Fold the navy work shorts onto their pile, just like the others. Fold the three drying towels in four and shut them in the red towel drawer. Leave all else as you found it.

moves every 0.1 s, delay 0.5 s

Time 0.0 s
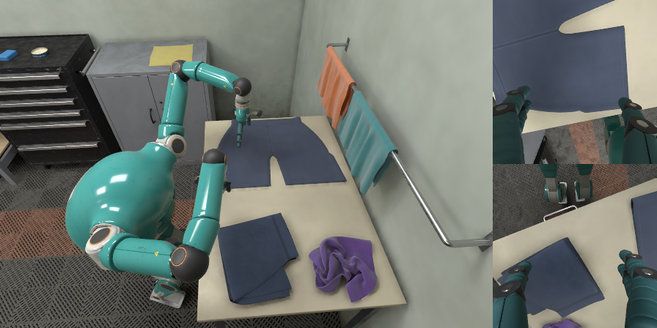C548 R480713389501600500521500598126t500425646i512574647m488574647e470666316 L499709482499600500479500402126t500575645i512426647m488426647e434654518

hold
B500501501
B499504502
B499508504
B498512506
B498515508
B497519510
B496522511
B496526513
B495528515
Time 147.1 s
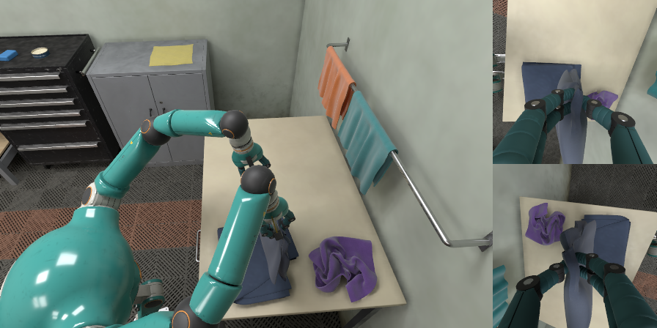C548 R529672341528596508408529474003t500487646i512506647m488508647e480655282 L516673389529595508592470526003t500514646i512494647m488494647e435645411

R513511504501500495500 L514511504501500494500
R512513503502500495500 L512513503501500495500
R510518503502500496500 L510517503501500496500
R509521502501500496500e506508489 L508520502501500496500
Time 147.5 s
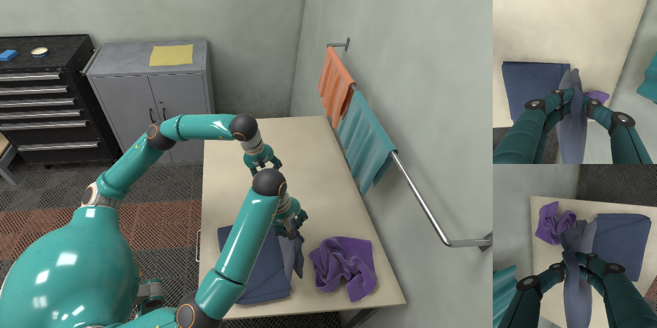C548 R537675344535593510410536475003t500487646i512506647m488508647e481658284 L524676391534593510590464526003t500514646i512494647m488494647e438648409

R505521502501499497500 L505521502501500497500
R500519500501499497500 L501520501500500497500
R493518498501500497500 L494518498500500497500
R488516496501500497500 L488516497501500497500e492505519
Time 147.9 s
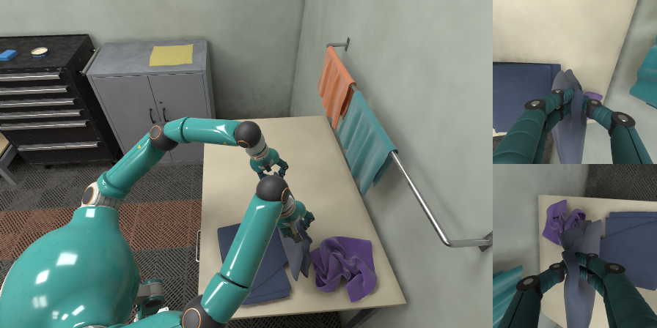C548 R543681345541591512413542476003t500487646i512506647m488508647e483662282 L529682393541591512587458525003t500514646i512494647m488494647e439651412

R483514495501500497500 L483513495501500497500e492508521
R480514494i500480490 L480514495501500497500e492508522
R479514494501500498500 L479513494501500497500e490504519
R480515494501500498500 L480514494500500498500
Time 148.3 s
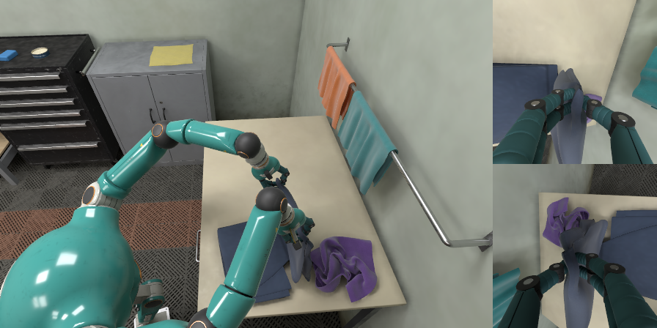C548 R543690345545588513415547476003t500487646i512506647m488508647e486665276 L530691393545589513585454524003t500514646i512494647m488494647e437653417

R482515494500500498500 L482515495500500498500e493506514
R483515495500500498500 L483515496501499498500e495509514
R484516495500500498500 L484516496501499498500
R485516495501500498500 L485516495500500498500
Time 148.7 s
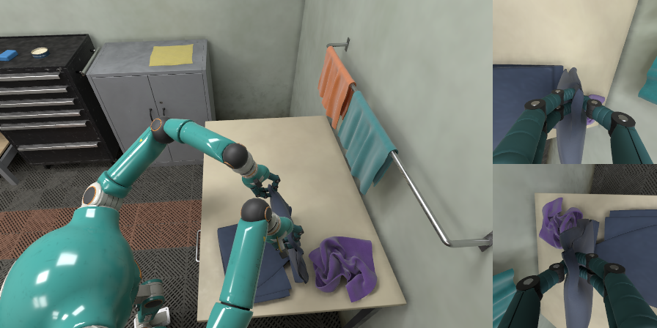C548 R536696343549586514417551476003t500487646i512506647m488508647e486667266 L522697391549586514583449523003t500514646i512494647m488494647e434655426

R485516495501500498500 L485516496500500498500
R484516496501500498500 L485517496501500498500
R484517496500500498500 L485517496501500498500
R485516495500500497500e499502492 L485516496501500498500
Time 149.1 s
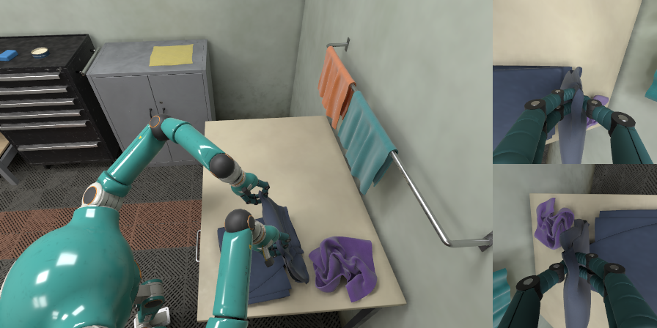C548 R528702341552584514419554477003t500487646i512506647m488508647e487669260 L515703388551584515581446523003t500514646i512494647m488494647e431658432

R485516495e499502492 L485516496500500497500
R485516495501500498500e499503493 L485516496500500497500
R485517496501500498500 L484517496501500498500
R484517496501500498500 L484517496501500498500
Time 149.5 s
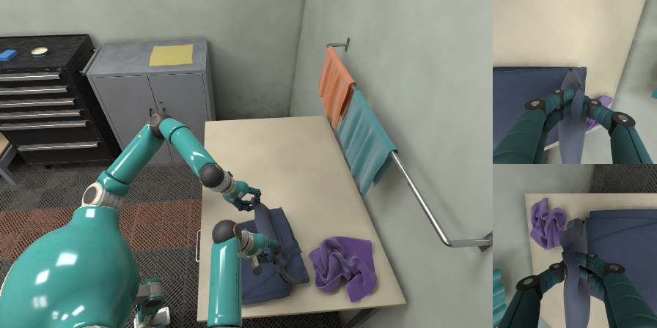C548 R522710339554582516421557478003t500487646i512506647m488508647e487672256 L508711387554583516579444523003t500514646i512494647m488494647e429660435

R484516495500500498500 L485516496501500498500
R485516495500500498500 L485516496500500498500
R485516495501500498500 L485517496500500498500
R485517495501500498500 L485517496501500498500e502502500
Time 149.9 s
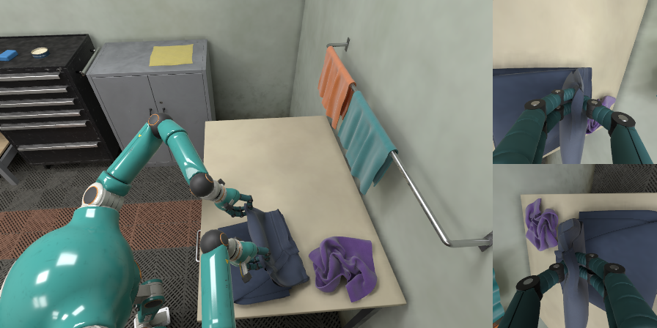C548 R515717337558580516423560478003t500487646i512506647m488508647e486673253 L502718385557580516577440522003t500514646i512494647m488494647e428661437

R485516496500500498500 L485516495501500498500e503501498
R484516496500500498500 L485516495e504502497
R484517495 L484517496500500499500
R485516495500500498500 L485516496500500498500
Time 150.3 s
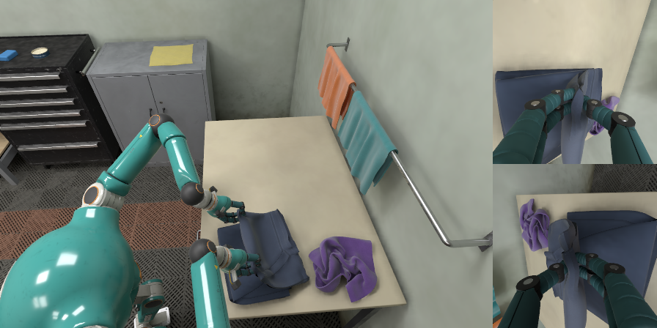C548 R509724335560578517425562479003t500487646i512506647m488508647e487676252 L495725383560578517575438522003t500514646i512494647m488494647e428663439

R486515496 L486515496501500498500
R487513497501500499500 L488514496501500498500
R490510497501500499500 L490511497
R493507498 L493507498
